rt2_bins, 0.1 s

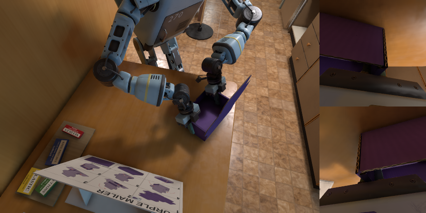R 549 -313 782, 46 7 -88, -14 99 0, 9. L 515 -90 781, 46 6 -89, -13 99 0, 9. Base. Camera 751 -691 1544, -44 37 -82, 64 77 1

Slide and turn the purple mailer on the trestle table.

0 128 128 128 128 128 128 237 128 128 128 128 128 128 238 128 128 128
